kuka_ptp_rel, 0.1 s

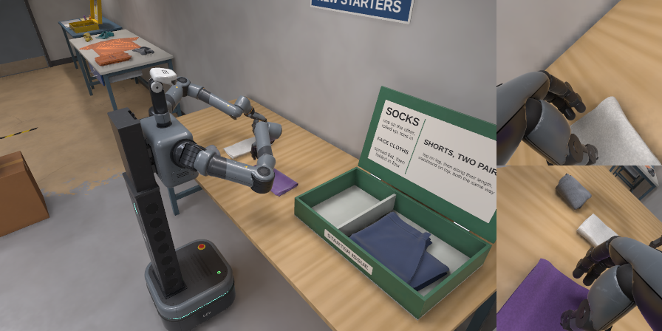R joints 51 60 -46 118 99 -72 -35, 483 -81 84, -1 -5 -100, -10 99 -5, 47, tips 17 15 124, 26 78 125, 6 78 125, -15 78 121. L joints 87 67 -96 108 60 -52 72, 642 160 87, -5 0 -100, -100 4 5, 47, tips 17 -15 124, 26 -78 125, 6 -79 125, -15 -78 121. Torso joints 571. Base. Camera -310 -1376 1076, 40 72 -56, 85 -52 -6

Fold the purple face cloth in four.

R: PTP_REL {A1 0.42, A2 -1.82, A3 -1.57, A4 -0.79, A5 -1.75, A6 0.23, A7 0.85}
R: GRIP(46.8)
L: PTP_REL {A1 -0.73, A2 -1.75, A3 -0.20, A4 -3.01, A5 0.62, A6 0.72, A7 -1.41}
L: GRIP(46.1)
